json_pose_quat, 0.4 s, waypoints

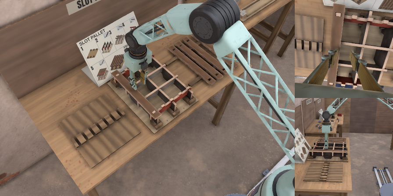R 928 77 953, 1 0 -100, -1 -100 0, 49. Base. Camera 185 649 2171, 43 -37 -83, -64 -76 1
{"arm": {"position": [0.928, 0.077, 0.953], "rotation": [0.001, -1.000, 0.005, -0.003], "gripper": 0.049}, "base": [0.000, 0.000, 0.000]}

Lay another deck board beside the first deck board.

{"arm": {"position": [0.928, -0.069, 0.953], "rotation": [0.001, -1.000, 0.005, -0.001]}}
